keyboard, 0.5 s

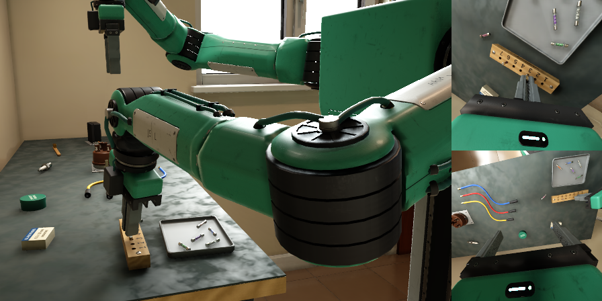R -237 9 945, 0 100 0, 30 0 -95, 110. L -161 267 699, -17 95 27, 52 32 -79, 5. Camera 1117, 0 20 98, 100 1 0

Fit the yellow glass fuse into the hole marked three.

R> w1 L> d1 f3 s2 k1 l1 x5
